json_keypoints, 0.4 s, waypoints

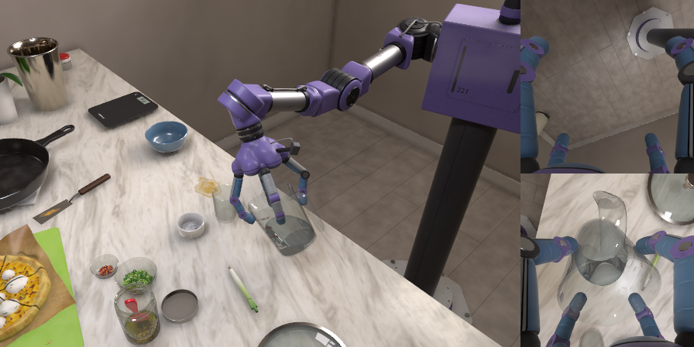R 810 -345 1147, 17 45 -88, 67 -70 -23, 111, tips 0 -67 178, 65 0 179, 0 63 178, -62 0 178. L 329 363 1314, 0 0 -100, 0 -100 0, 195, tips 0 110 179, 110 0 179, 0 -110 179, -110 0 179. Camera 1526 23 1895, -68 -39 -62, -50 87 0
{"right": {"points": [790.2, -398.8, 1252.8, 765.9, -299.4, 1162.2, 854.2, -391.3, 1132.3], "thumb": [0.0, -67.2, 178.4], "index": [65.3, 0.2, 178.6], "middle": [0.0, 63.4, 178.2], "ring": [-61.7, 0.2, 178.3]}, "left": {"points": [328.7, 363.5, 1433.9, 328.8, 255.5, 1314.2, 328.8, 470.9, 1313.7], "thumb": [0.0, 109.8, 178.8], "index": [109.9, 0.0, 178.8], "middle": [0.0, -109.9, 178.8], "ring": [-109.9, 0.0, 178.8]}}

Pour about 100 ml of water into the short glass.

{"right": {"points": [769.3, -471.0, 1245.8, 778.5, -362.7, 1168.5, 834.5, -457.4, 1130.2], "thumb": [0.0, -42.2, 173.5], "index": [29.2, -1.5, 168.6], "middle": [-0.1, 28.6, 168.4], "ring": [-27.7, 1.0, 168.3]}, "left": {"points": [328.6, 363.5, 1433.9, 328.6, 255.8, 1314.0, 328.6, 471.2, 1313.9]}}
